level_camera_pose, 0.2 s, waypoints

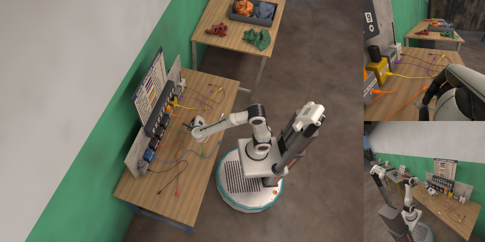R -26 1707 949, -43 86 27, 52 -1 85, 0, tips 24 52 154, 26 80 157, 9 64 89, -14 61 79, -31 60 72. Base. Camera 1819, -5 87 50, 100 5 0
R494927487457586527552499585000t500500500i500500500m500500500r500500500l500500500 B500500500

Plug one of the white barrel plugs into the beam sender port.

R481932480459588524540494591000t502509496i502491495m500499500l501499501
